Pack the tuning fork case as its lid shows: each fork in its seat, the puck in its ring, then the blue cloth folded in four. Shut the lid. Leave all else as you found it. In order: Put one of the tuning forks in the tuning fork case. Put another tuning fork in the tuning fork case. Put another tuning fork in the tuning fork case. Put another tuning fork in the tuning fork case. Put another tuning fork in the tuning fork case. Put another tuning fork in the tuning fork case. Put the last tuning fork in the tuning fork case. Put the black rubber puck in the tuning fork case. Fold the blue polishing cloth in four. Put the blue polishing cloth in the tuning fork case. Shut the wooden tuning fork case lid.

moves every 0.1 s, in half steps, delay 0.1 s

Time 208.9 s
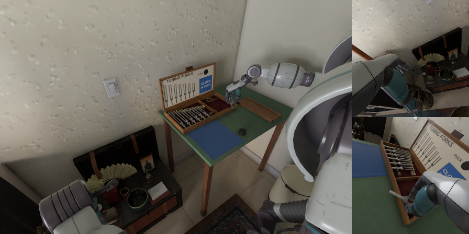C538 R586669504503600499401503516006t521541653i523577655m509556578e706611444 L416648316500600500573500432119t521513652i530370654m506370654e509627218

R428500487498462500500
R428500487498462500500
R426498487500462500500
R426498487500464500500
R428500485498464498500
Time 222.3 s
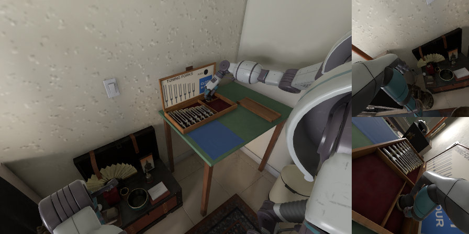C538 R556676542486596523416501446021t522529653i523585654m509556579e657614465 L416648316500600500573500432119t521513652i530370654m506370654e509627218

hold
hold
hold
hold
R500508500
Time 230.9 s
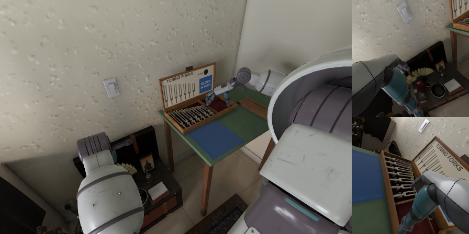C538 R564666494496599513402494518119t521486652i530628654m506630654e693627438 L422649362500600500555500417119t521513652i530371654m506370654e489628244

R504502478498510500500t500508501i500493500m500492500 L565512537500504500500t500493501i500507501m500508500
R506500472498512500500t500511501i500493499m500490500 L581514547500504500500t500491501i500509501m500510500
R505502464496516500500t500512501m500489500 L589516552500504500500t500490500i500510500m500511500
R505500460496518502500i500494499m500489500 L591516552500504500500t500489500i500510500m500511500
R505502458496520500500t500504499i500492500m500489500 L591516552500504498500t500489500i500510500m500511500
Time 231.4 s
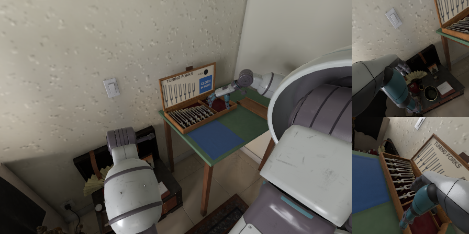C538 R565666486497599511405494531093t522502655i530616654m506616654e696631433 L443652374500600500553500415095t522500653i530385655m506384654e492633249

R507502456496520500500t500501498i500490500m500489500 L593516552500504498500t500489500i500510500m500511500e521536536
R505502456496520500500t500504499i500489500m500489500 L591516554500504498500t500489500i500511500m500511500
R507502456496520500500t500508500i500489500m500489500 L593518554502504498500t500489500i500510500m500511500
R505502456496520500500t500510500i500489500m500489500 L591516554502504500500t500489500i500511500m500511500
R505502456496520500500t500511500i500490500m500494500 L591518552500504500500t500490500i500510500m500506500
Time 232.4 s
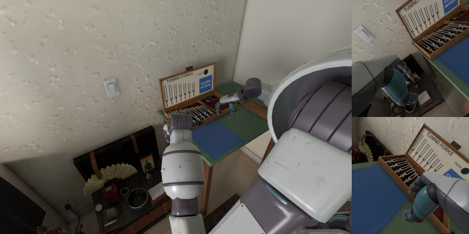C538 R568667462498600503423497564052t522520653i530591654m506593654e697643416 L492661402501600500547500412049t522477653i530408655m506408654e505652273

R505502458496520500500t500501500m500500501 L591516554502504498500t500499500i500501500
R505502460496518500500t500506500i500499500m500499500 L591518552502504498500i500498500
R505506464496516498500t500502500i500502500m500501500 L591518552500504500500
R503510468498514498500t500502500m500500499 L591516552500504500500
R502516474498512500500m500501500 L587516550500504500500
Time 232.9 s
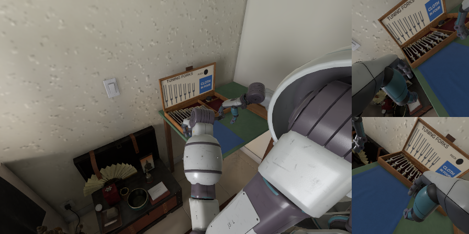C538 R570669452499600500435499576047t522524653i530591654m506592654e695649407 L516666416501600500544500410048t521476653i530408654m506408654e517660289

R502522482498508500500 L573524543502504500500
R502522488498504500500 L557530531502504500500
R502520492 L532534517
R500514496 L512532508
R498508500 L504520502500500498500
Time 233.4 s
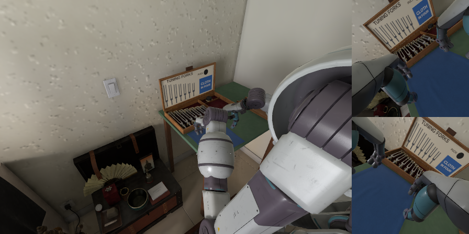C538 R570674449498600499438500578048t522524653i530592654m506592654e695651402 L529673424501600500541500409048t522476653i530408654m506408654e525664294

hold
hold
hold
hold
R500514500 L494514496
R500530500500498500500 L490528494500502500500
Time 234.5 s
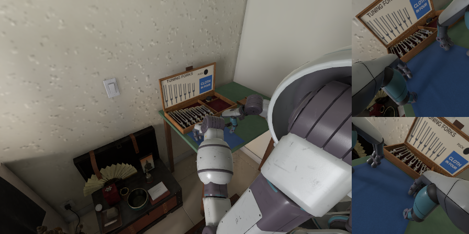C538 R570684449499600499437500578048t522524653i530592654m506592654e697652399 L527684423502600501541500409048t521476653i530408654m506409654e526663289

R500504500 Lm500499500
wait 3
R500504500 Lm500499501
R500506500 L500506500
Rm500500501
R500508500
hold
Lm500498501
Lt499500501
hold
Rt500502500i500499500m500498500 L500508500t500499500i500501500m500501500
Rt500505500i500495500m500495500 L500508500t500496500i500505500m500505500
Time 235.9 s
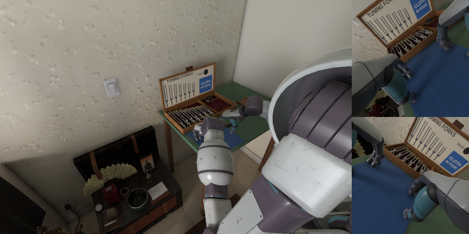C538 R570684449498600499437499578048t521524653i530592654m506592654e697652398 L527684423502600501541500409047t521475654i530408654m506408654e526663288

Rt500509500i500492500m500491500 Lt500492500i500508500m500508500
R500506500t500512500i500490500m500489500 L500506500t500489500i500510500m500511500
Rt500513500i500489500m500488500 Lt500487499i500511500m500512500
Rt500512500i500489500m500488500 Lt500486499i500511500m500512500
R500508504t500513499i500495500m500495500 Lt500495499i500501500m500500499
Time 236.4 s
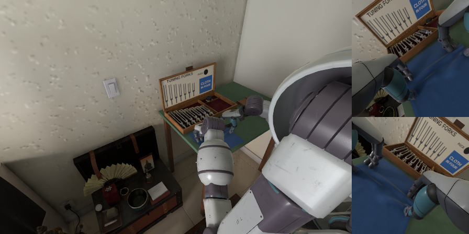C538 R570684448499600498437500578026t521532654i530578655m506578655e697652398 L527684422502600501541500409024t521466654i530422655m506422655e526663288

Rt500508499i500495500m500495500 Lt501489497i500505498m500502498
R498508504502500500500t500509499 Lt502480494i500511496m500506498
R498506504t501509498i500497499m500498499 Lt503473492i500516495m500510498
Rt502519495i500491497m500495498 L500506502
Rt503526491i500486495m500492497 Lm500504499
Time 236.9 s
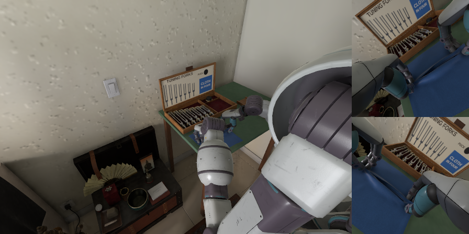C538 R570684449499600499437501578009t522543653i530571653m506572654e696652399 L527684423502600501541500409000t523449650i530431652m506430652e526663288

R500506502t502519493i500489496m500494498 L500506500t501487495i499510497m500503499
Rt501510497i500493498 Li499511497m500503499
R500506500t501507498i499495498
Rt500505499i499496499m500500501 L500508500t501489496i500510497m500502500
R500508500t500502500i500497500 Lt501491498i500508498m500501501
Rt500500501i500499500m500501501 Lt501494498i500506498m500500501
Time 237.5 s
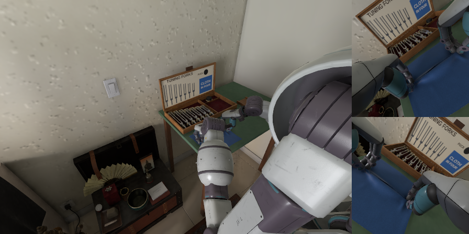C538 R570685449498600499437499578000t522550651i530568653m506567653e697652398 L527684423502600502541501409000t522449651i530432653m506433652e526663288

Rt500499501 L500510500t500496499i500505499m500499501
Rt500498501i500500501m500501501 Lt500498500i500503500m500499501
Rt500497501i500500501m500501501 Lt500501501i500501500m500498501
Rt500496501i500501501 Lt500502501m500498501
Li500499500
Rt500498501 Lt500503501m500499501
R500508500t500502500i500499500m500500501 L500508500t500499500i500502500m500500501
R500504500t500504499i500497499m500499500 L500504500t500498500i500503500
Rt500504499m500498500
Rt500505499i500496499 Lt500497499i500503499m500501500
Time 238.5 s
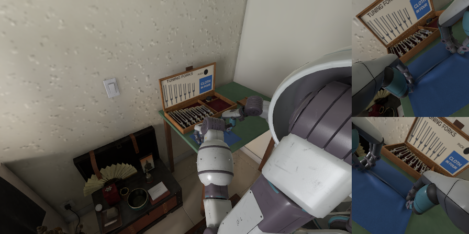C538 R570684449499600499437500578000t522549652i530567654m506567654e697652398 L527684423502600501541501409000t522451652i530432654m506432653e526663288

Lt500496499i500503499
hold
R500504500i500496499m500498500 L500504500
R500488500500498500500t500505498 L502488500498500500500m500501500
R496468500i500495498 L504468500i500504499
R494446502t501506498 L502446504498500500500
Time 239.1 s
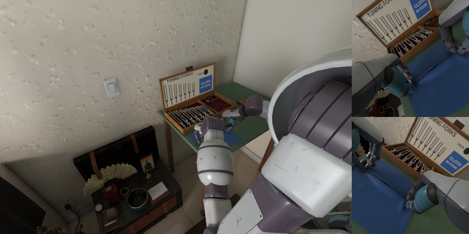C538 R570683449499600499436500577000t522550652i530567654m506565654e696652399 L527682423502600501541500409000t522450652i530432654m506433653e526664290

R494436504 L498438508
R492434510 L492434514t500496499
R488436518498500498500 L488436520m500501500
R484438524 L486438526
R481440528 L483440530
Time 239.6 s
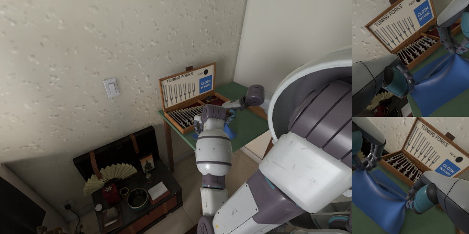C538 R567665451499600499436500577000t522550652i530567654m506565654e689651408 L526665426502600500541500409000t522450652i530432654m506434653e522663302

R479448532 L481450532t501496499i500504499
R475456536e463490545 L479458538
R477470534 L479470534
R483480528 L482478526t501495499i499505498
R492490514 L490490514
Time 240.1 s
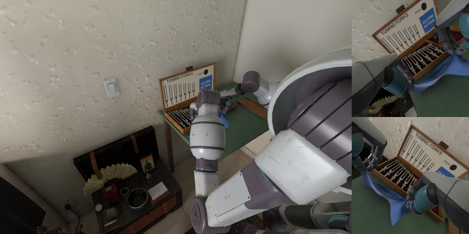C538 R562654460499600499436501577000t522550652i530567654m506565654e680649418 L520654435502600500541499409000t522450652i530433654m506435653e518660315

Lm500501500
hold
R500502500
Lt501495498
L500502502i500505499
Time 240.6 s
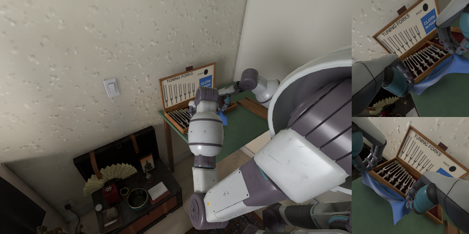C538 R561653461499600499436500577000t522550652i530567654m506565654e679649418 L520653436502600500541499409000t521449652i529433654m506436653e518660316

hold
hold
hold
hold
R500500500
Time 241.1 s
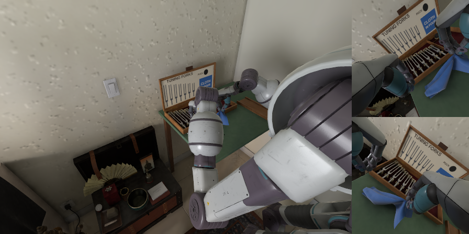C538 R561653461499600499436500577000t522550652i530567654m506565654e679649418 L520653436502600500541499409000t521449652i530435654m506436653e518660316

hold
hold
Lt501501501i500501500m500499501
hold
Lt501500500
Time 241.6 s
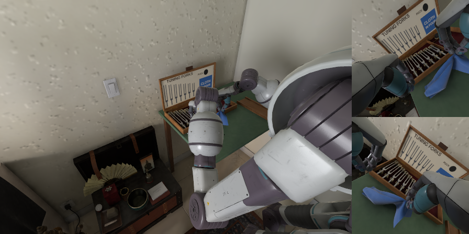C538 R561653461499600499436500577000t522550652i530567654m506565654e679649418 L520653436502600500541499409000t521450652i530434655m506435654e518660316

Lt501498500m500501500
Lt501495498i500504498m500502499
Lt501498500i500502499m500501500
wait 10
L500504498502500496500t501499500i500501500m500499500
L502510498504498492500t501507501i500493501m500491501
L502518498508498490500t501515501i500486501m500488500
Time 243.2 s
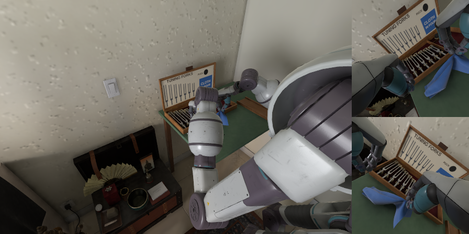C538 R561653461499600499436500577000t522550652i530567654m506565654e679649418 L520653436504600501541499409000t521450653i530434655m506435654e519661315

L502522498510498486500t500521500i500482500m500482500
L502526496512498484500t500517499i500485499
L504528494512498482500i500490499m500488500
L502530494512498480500t500504500
L502530496514498480500
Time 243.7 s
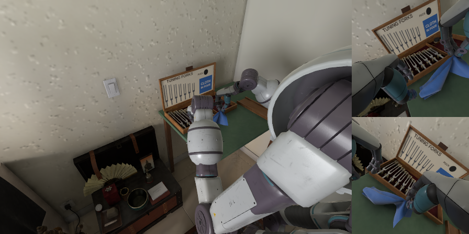C538 R561653461499600499436500577000t522550652i530567654m506565654e679649418 L521660436518598510542502409037t522471653i530414654m506414654e525663305

L504530496514498480500
L504530496514496480500
L504530496512496480500
L504532496512498480500
L504532496514498480500
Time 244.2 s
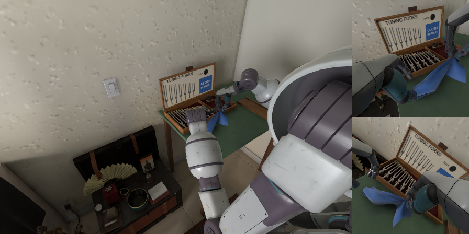C538 R561653461499600499436500577000t522550652i530567654m506565654e679649418 L523667435535591521545504411040t521472653i530412654m506412654e532666295

L506534498512498482500
L510538502510498484500
L516538508508498490500
L516536508504498494500
L516528510
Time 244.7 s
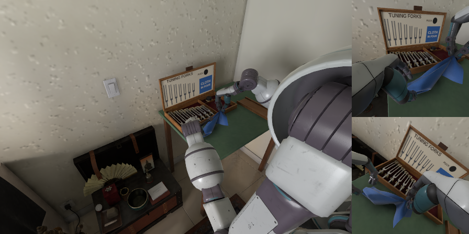C538 R561653461499600499436500577000t522550652i530567654m506565654e679649418 L526676436547583530547505412040t521472653i530412654m506412654e538667290

L512522508
L510516504
L504508502
hold
hold
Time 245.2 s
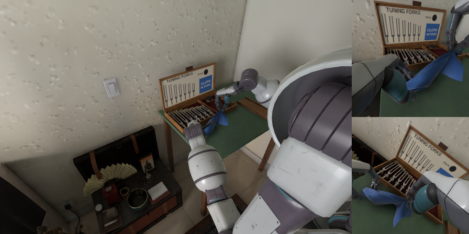C538 R561653461499600499436500577000t522550652i530567654m506565654e679649418 L529681438547583530547505412040t521472653i530412654m506412654e540667290

hold
L502500498t500495500i500501500m500503500
L502502496t500493500i500504500m500505500
L504502496
L504500496t500495500i500504500m500505500
L504500496t500496500i500504500m500505500
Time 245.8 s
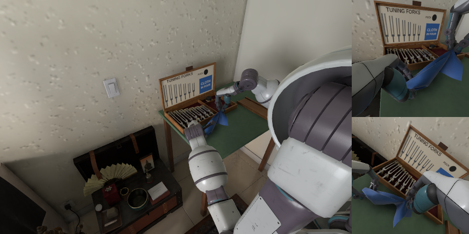C538 R561653461499600499436500577000t522550652i530567654m506565654e679649418 L529681437547583530547505412029t522465653i530416654m506417654e541667289

L502500494t500496500m500505500
L500498494t500496500i500504500m500505500
L500496496t500496500i500504500m500505500
L500496496t500496500m500505500
L500496496t500496500i500504500m500505500
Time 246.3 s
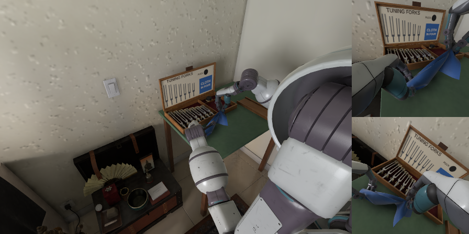C538 R561653461499600499436500577000t522550652i530567654m506565654e679649418 L529680436547583530547505412016t522460653i530422654m506425655e541667288

L498496496t500496500i500504500m500505500
L498494498t499496500i500504500m500505500
L498496498t499495500i500504500m500505500
L498496498t500495500i500504500m500505500
Lt500495500i500504500m500505500
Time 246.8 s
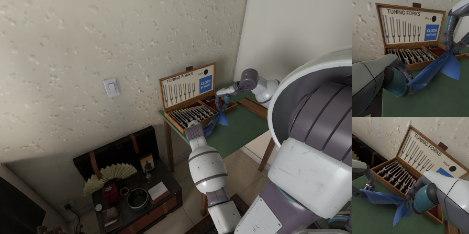C538 R561653461499600499436500577000t522550652i530567654m506565654e679649418 L529679435547583530547505412003t521453653i530428654m506432655e540667287

Lt500495500i500504500m500505500
Lt500495500i500504500m500505500
Lt500494500i500505500m500504500
Li500505500
Lt500497499i500507500m500503499
